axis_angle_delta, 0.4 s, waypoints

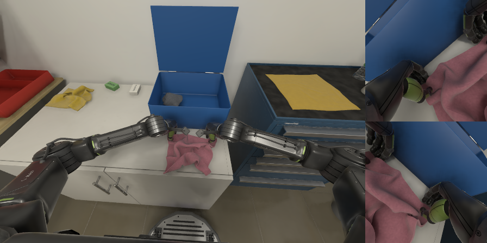R 487 -110 14, -2 3 -100, 99 16 -2, 14, tips 16 35 122, 21 64 125, 4 65 125, -12 61 122, -27 63 109. L 494 73 15, -2 -4 -100, -99 16 1, 18, tips 15 -33 123, 21 -64 124, 4 -66 125, -13 -63 122, -28 -66 110. Base. Head 3 49. Camera 100 4 582, 66 3 -75, 5 -100 0

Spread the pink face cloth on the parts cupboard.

right position: -0.2 0.0 -0.4; rotation: -0.27 0.96 0.09 0.3; gripper: 1.3; thumb: 0.0 0.2 0.0; index: 0.0 -0.3 -0.1; middle: 0.0 0.0 0.0; ring: 0.0 -0.1 0.0; little: -0.1 -0.1 0.0
left position: 0.0 0.0 -0.3; gripper: 0.0; thumb: 0.2 -1.5 -0.4; index: -0.1 1.0 -0.2; middle: 0.0 0.7 -0.2; ring: 0.0 0.3 0.0; little: 0.0 0.4 0.0
base: 0.0 0.0 0.0
head: -0.1 0.0
